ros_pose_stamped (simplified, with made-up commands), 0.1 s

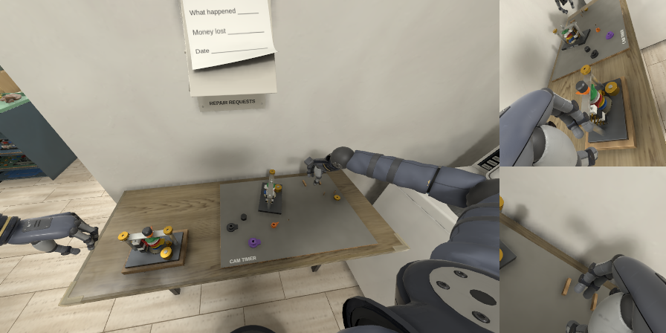R 533 -486 981, -1 0 -100, 95 -30 -1, 35, tips 14 22 124, 24 72 125, 7 72 125, -10 41 66, -22 39 60. L 482 329 1044, 1 -7 -100, -20 98 -7, 18, tips 15 -30 124, 24 -63 126, 6 -63 125, -10 -40 66, -21 -39 60. Base. Camera 129 -30 1509, 71 -27 -65, -35 -94 0
right_pose: {position: {x: 0.5329, y: -0.4856, z: 0.9812}, orientation: {x: -0.806, y: -0.591, z: 0.005, w: 0.001}}
right_gripper: {position: 0.0354}
right_thumb: {thumb_x: 0.0144, thumb_y: 0.0217, thumb_z: 0.1240}
right_index: {index_x: 0.0241, index_y: 0.0719, index_z: 0.1253}
right_middle: {middle_x: 0.0066, middle_y: 0.0724, middle_z: 0.1254}
right_ring: {ring_x: -0.0100, ring_y: 0.0406, ring_z: 0.0660}
right_little: {little_x: -0.0216, little_y: 0.0392, little_z: 0.0598}
left_pose: {position: {x: 0.4823, y: 0.3289, z: 1.0442}, orientation: {x: -0.100, y: 0.994, z: -0.034, w: 0.000}}
left_gripper: {position: 0.0182}
left_thumb: {thumb_x: 0.0151, thumb_y: -0.0300, thumb_z: 0.1245}
left_index: {index_x: 0.0240, index_y: -0.0635, index_z: 0.1257}
left_middle: {middle_x: 0.0060, middle_y: -0.0631, middle_z: 0.1252}
left_ring: {ring_x: -0.0101, ring_y: -0.0400, ring_z: 0.0659}
left_little: {little_x: -0.0215, little_y: -0.0392, little_z: 0.0598}
base: {forward: 0.0000, left: 0.0000, turn_left: 0.000}

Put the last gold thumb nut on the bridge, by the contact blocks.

right_pose: {position: {x: 0.5153, y: -0.5129, z: 0.9664}, orientation: {x: -0.738, y: -0.675, z: 0.002, w: 0.003}}
right_gripper: {position: 0.0357}
right_thumb: {thumb_x: 0.0143, thumb_y: 0.0209, thumb_z: 0.1237}
right_middle: {middle_x: 0.0066, middle_y: 0.0728, middle_z: 0.1253}
right_ring: {ring_x: -0.0100, ring_y: 0.0406, ring_z: 0.0658}
right_little: {little_x: -0.0214, little_y: 0.0391, little_z: 0.0590}
left_pose: {position: {x: 0.4825, y: 0.3293, z: 1.0441}, orientation: {x: -0.100, y: 0.994, z: -0.034, w: 0.000}}
left_gripper: {position: 0.0183}
left_thumb: {thumb_x: 0.0152, thumb_y: -0.0300, thumb_z: 0.1245}
left_index: {index_x: 0.0240, index_y: -0.0638, index_z: 0.1257}
left_middle: {middle_x: 0.0060, middle_y: -0.0637, middle_z: 0.1252}
left_ring: {ring_x: -0.0101, ring_y: -0.0401, ring_z: 0.0660}
left_little: {little_x: -0.0213, little_y: -0.0392, little_z: 0.0598}
